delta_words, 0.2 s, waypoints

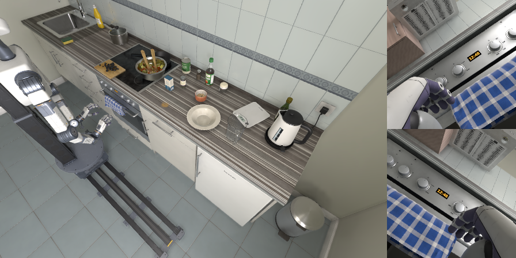R -730 1307 1091, 49 35 80, 18 -94 29, 64, tips 15 7 124, 21 86 125, 4 87 125, -13 87 122, -28 89 109. L -874 1306 1211, 69 34 64, -25 94 -23, 64, tips 14 -8 125, 21 -86 126, 4 -86 126, -13 -87 122, -28 -90 109. Base. Camera 1928, 1 80 60, 100 -1 0

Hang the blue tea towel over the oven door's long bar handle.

R left 2 near 4 tipaway 0 open 2t500499500i500500500m500501500r500500500l500501500 L left 2 near 3 open 2t500501500i500500500m500499500r500499500l500501500 B500500500
